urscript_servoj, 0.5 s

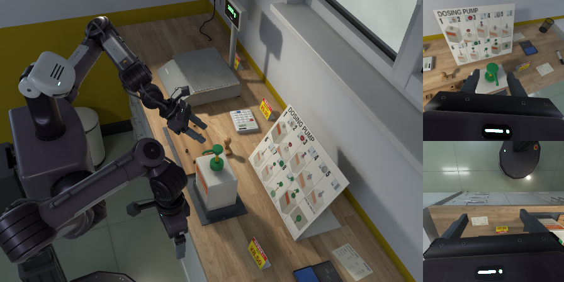R joints 31 143 -1 133 -80 58 122, 264 -356 1288, 0 0 -100, 0 100 0, 110. L joints 118 36 -93 124 -64 -17 -27, 500 -5 1257, 66 -37 -65, -47 -88 3, 58. Torso joints 831. Base. Camera 71 -966 2248, 31 64 -70, 91 -41 3
servoj([0.5473, 2.4956, -0.0175, 2.3191, -1.4020, 1.0112, 2.1256]) # right
rq_move(0) # right
servoj([2.0675, 0.6334, -1.6239, 2.1644, -1.1145, -0.2894, -0.4728]) # left
rq_move(121) # left
set_torso([0.831])
set_base([0.000, 0.000, 0.0000])

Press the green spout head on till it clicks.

servoj([0.5471, 2.4953, -0.0169, 2.3194, -1.4018, 1.0107, 2.1264]) # right
servoj([2.0826, 0.6467, -1.6100, 2.1910, -1.1306, -0.2857, -0.4553]) # left
